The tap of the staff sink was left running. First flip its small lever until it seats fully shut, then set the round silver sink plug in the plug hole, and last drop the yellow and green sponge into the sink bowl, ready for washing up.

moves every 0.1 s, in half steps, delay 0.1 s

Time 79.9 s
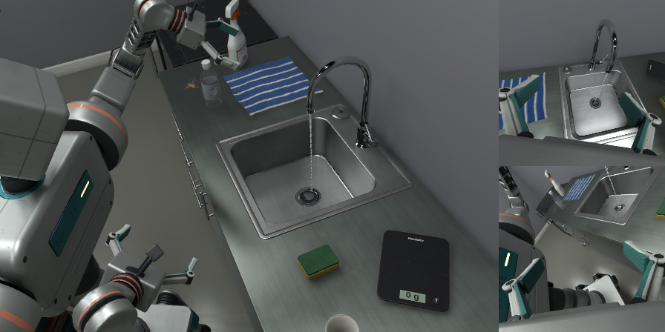C544 R429694402511549587586540467144e408729295 L471671557580559510502513401144e375694589

hold
R500504500 L500504500
R500516500e494500481 L500516500e509520500
R502532501e492506471 L503532499e516540499
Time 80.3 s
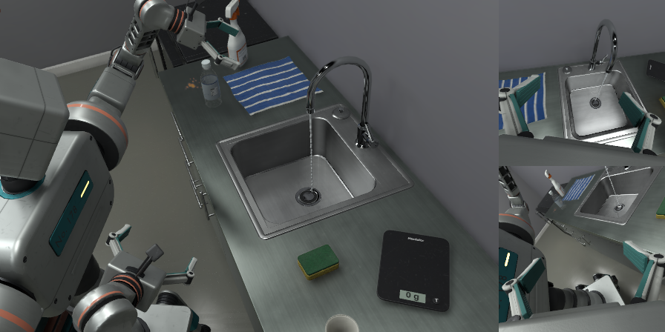C544 R429694402511548587586540467144e408729294 L471671557580559510502513401144e375695588

R503550499e490518466 L504550500e521562497
R504564500501500503500e489534468 L504566500499500502500e520572496
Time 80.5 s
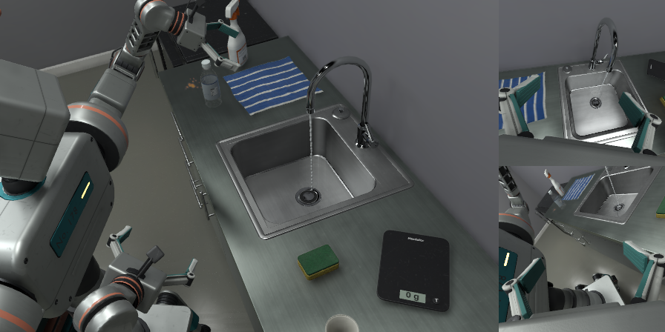C544 R429697402511549587586540467144e407730292 L471674556580559510502513401144e377699588

R503570499e490544471 L504572500e520578496
R503568499e498546477 L503570499501500503500e520574496
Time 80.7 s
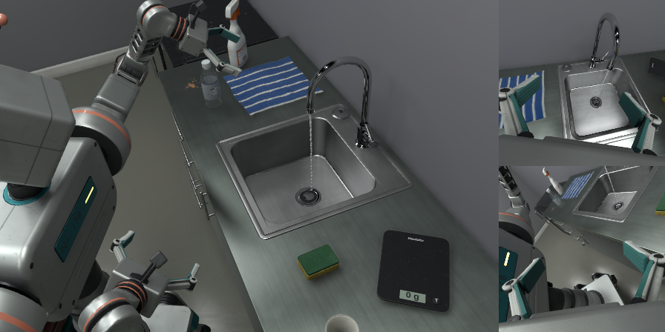C544 R429703402510549587586540467144e406733289 L471680557580559510502513401144e378706588

R503564499e505548480 L504566500e521574497
R503560499e512550484 L504562500e522570495
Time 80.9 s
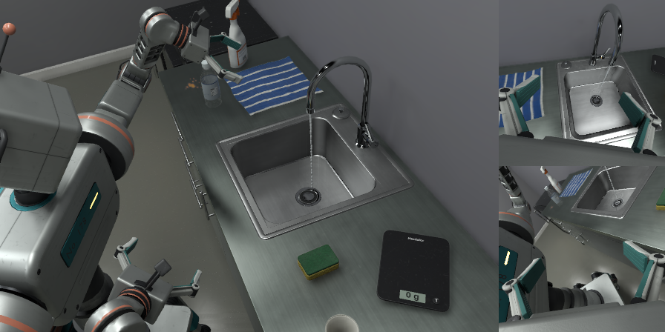C544 R429707402510549587585541467144e406735288 L471684556580560509502513401144e379709588

R502562501e514552485 L503564499e522572495
R500558500e518550486 L503560499499500502500e524570496
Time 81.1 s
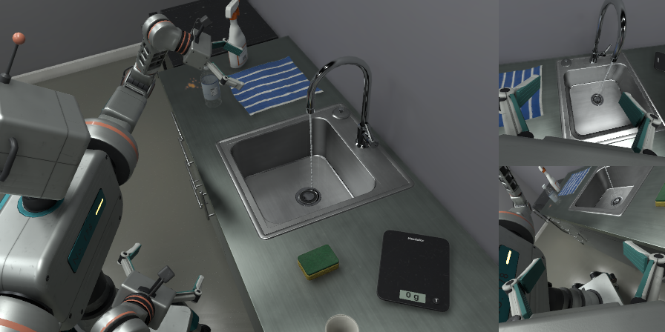C544 R429713402510549587585541467144e407741286 L472691556580560510502514401144e381718587

R503560499501500503500e520552487 L503558499e525570494
R510570498501500507500e520564492 L502556501e527570495
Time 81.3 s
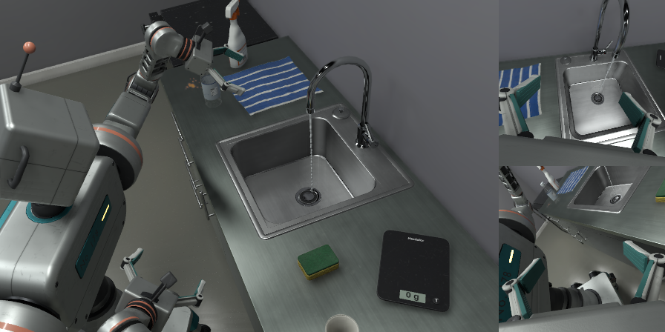C544 R429718402510549587585541467144e408745285 L472696556579560510502514401144e383724587

R519586498503500512500e516580494 L500554500500500500500e527574495
R523588498501500516500e519588498 L496548500e529570494
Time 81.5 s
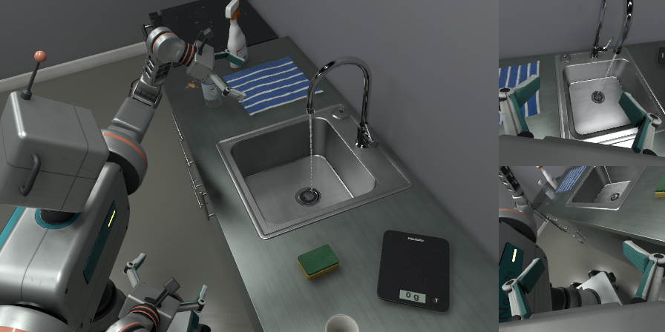C544 R430724401509549587584542467144e410751284 L472700556579560510502514401144e385729587

R521576497502500514500e526580502 L494536499501500498500e530560497
R512548497e521554502 L493518501499500497500e523540498
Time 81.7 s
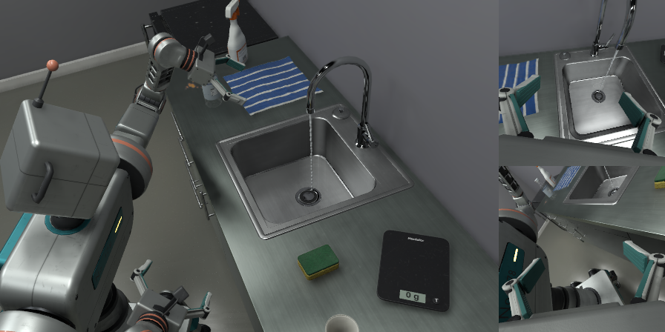C544 R432730401508548587583546467144e410755284 L472703556579560510502513401144e386732586

Re513528502 L493504501
hold
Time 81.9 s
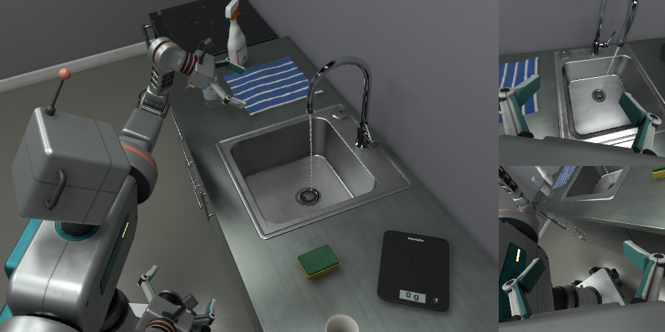C544 R433735401506548587581549468144e413761284 L471706556580559509502513401144e389737586

hold
hold
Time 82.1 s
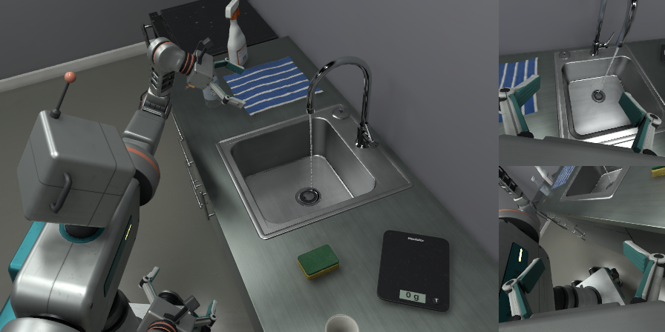C544 R433735401506548587581548468144e413761285 L470705556580559509502513401144e389737586

hold
R502502501
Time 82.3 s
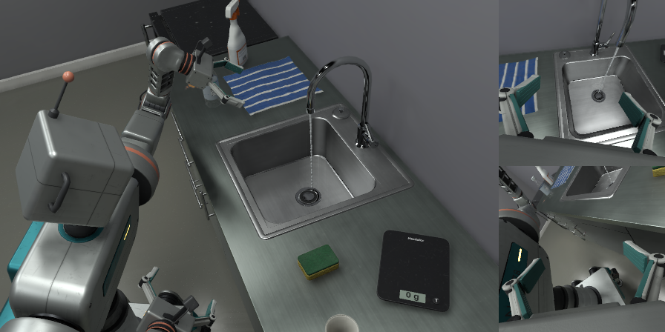C544 R433735401506548587581549468144e413761284 L471705556580559509502513401144e389737586

L504508497501502498500
L513526486499508497500
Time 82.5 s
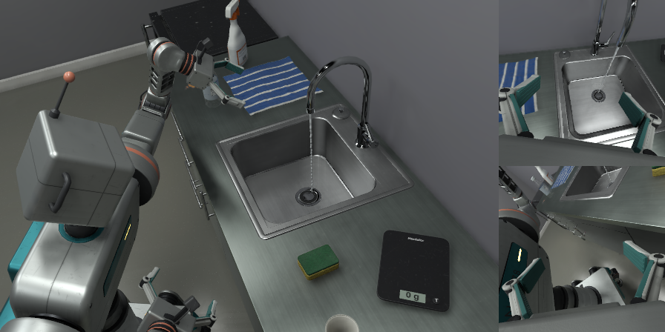C544 R433735401506548587581549468144e413762284 L471705556580559509502513401144e389737586

L528548474499514497500
L543572458497522496500
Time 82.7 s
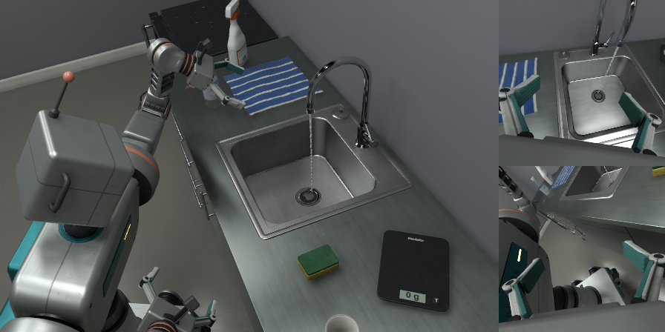C544 R433735401506548587581549468144e413762285 L472707555581558508500513401144e389740586

L555590447495526496500
L564600438494530495500
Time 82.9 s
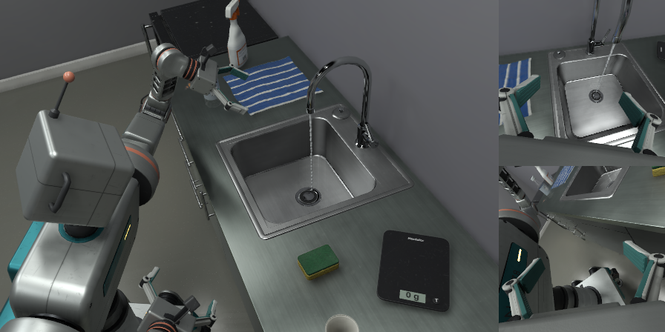C544 R433735401506548587581549468144e413762285 L475713552581558503494513401144e388746585

L570600434494528495460
L574598430493526496460
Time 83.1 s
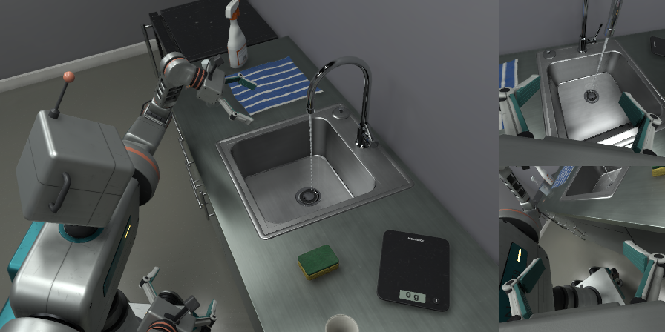C544 R433735401506548587581549468144e413762285 L481721547582557495486511402144e387752583

L580594428495522497460
L586588428494518499460
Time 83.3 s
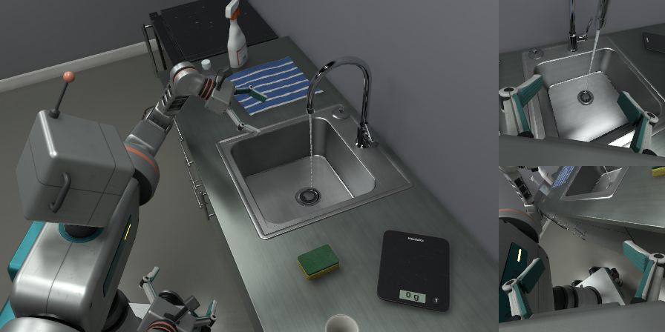C544 R433735401506548587581549468144e413762285 L487729542582556489480510403117e388755582

L591582428494512499460
L597570429493504501460
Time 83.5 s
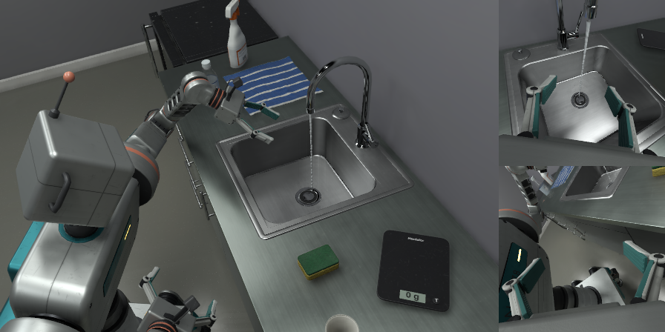C544 R433735401506548587581549468144e413762285 L494736536581556484475509404085e390755582

L598560432495496502460
L587540445496492503460
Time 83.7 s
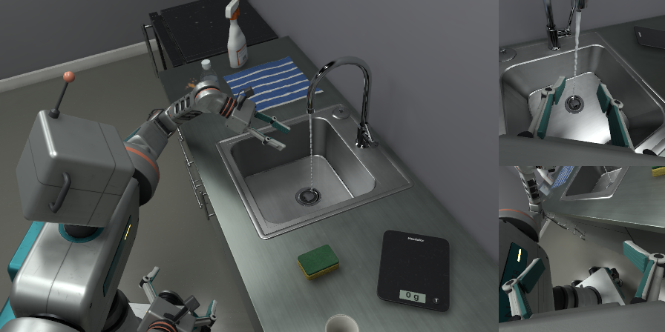C544 R433735401506548587581549467144e413762285 L499740532581556482474507404050e391754582

L569524458496488503464
L559512471499488502500
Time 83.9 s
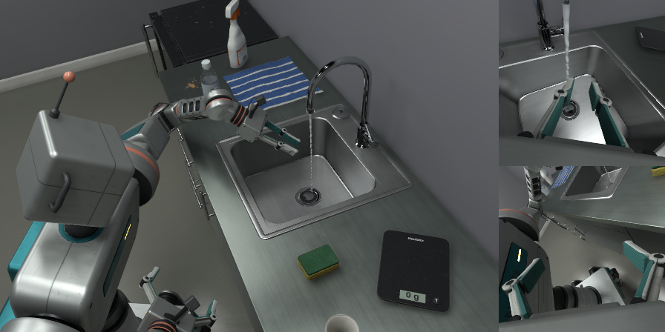C544 R433736401506548587581549467144e413762285 L509745525581557484476505403010e398742584

L553508477499486502500
L556506481498484504500
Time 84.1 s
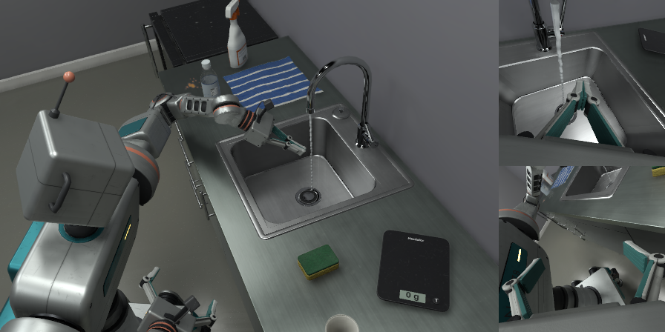C544 R433735401506548587581549468144e413762285 L513746523581558486480505402000e400729585

L562500479497478505500e552278463
L569496473497474505500e576304439
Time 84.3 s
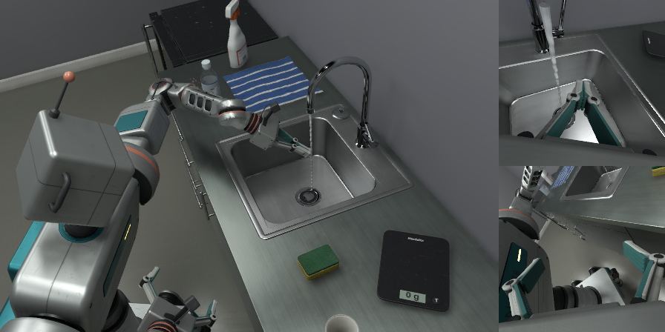C544 R433735401506548587581549468144e413762285 L517746521581558490484504401000e403711583

L576494468497470505500e597338420
L587490467497466505500
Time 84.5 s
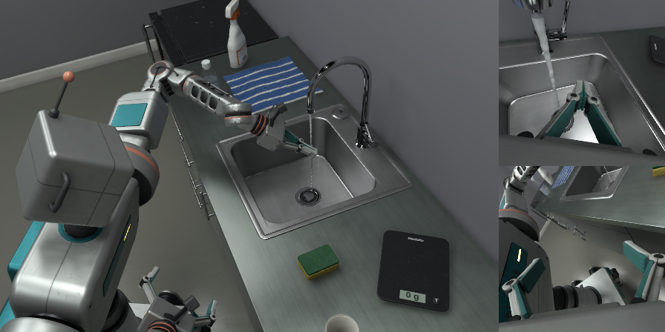C544 R433735401506548587581549468144e413762285 L523746520580560496492503400000e410697578

L591486473496460505500
L591482482496456505500
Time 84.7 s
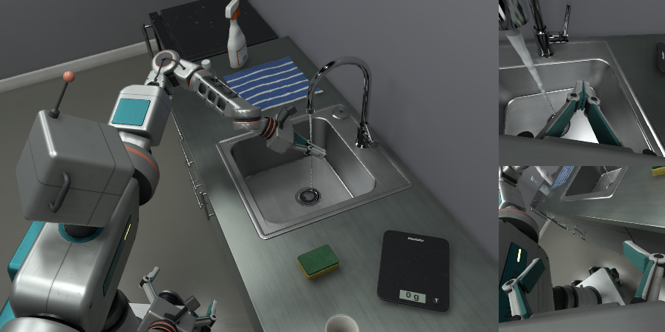C544 R433736401506548587581549468144e413762285 L530745518579561503502503400000e419687570

L584480497496454503500
L577476511497454501500
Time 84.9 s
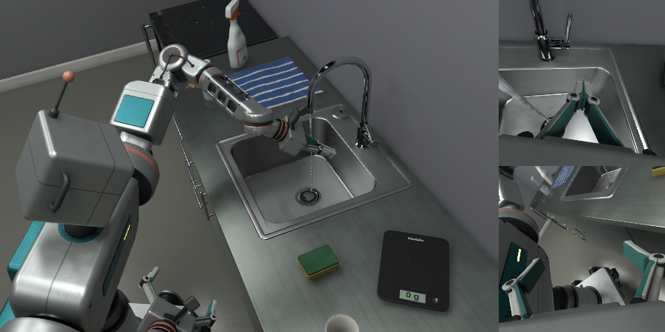C544 R433736401506548587581549467144e413762285 L537744516577563512514502401000e428680561

L566474525498454499500
L555472538499454497500
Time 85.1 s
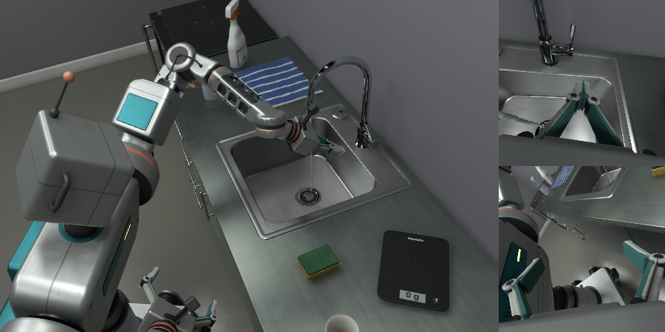C544 R433736401506548587581549467144e413762285 L542742517575563519524501403000e431678557

L545474544500456496500
L532476544502464496500e535498461
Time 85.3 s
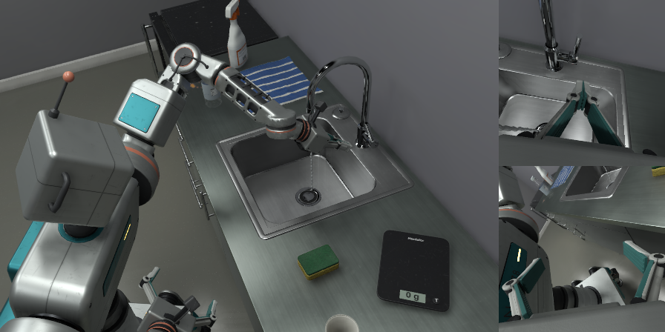C544 R433736401506548587581549467144e413762285 L548740521571563531539500408000e437675549

L520482536502474496500e526508479
L511490523e512512497
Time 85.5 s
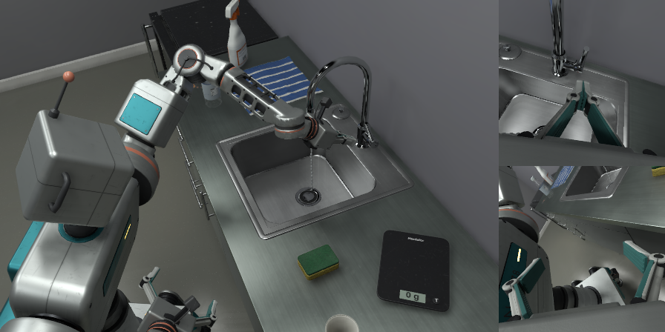C544 R433736401506548587581549468144e413762285 L550738524569562538548500412000e439675546

hold
hold
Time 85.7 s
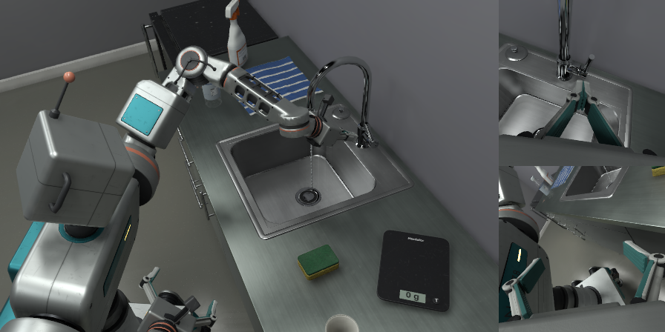C544 R433736401506548587581549468144e413762285 L551737526567562540551500414000e440676546

L500500500500498500500
hold
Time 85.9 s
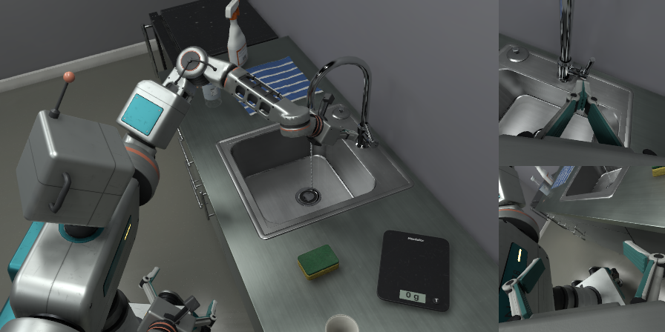C544 R433735401506548587581549468144e413762285 L551737526567561541552500415000e440676546

hold
L513502504
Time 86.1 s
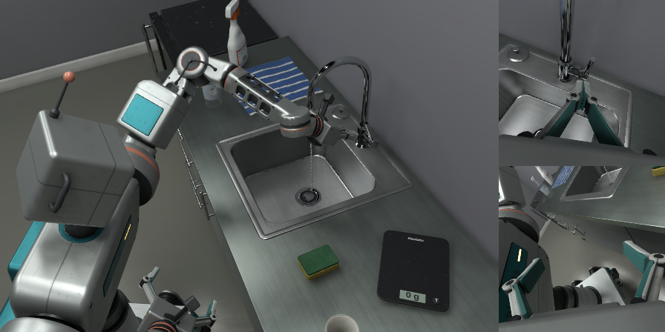C544 R433736401506548587581549468144e413762285 L551737526567562541552500415000e440676546

L526502510
L538504514
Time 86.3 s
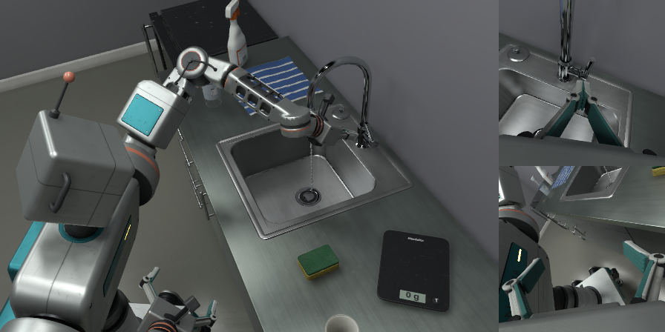C544 R433735401506548587581549468144e413762285 L552737526567562541553500415000e441676546

L540502515
L540498515
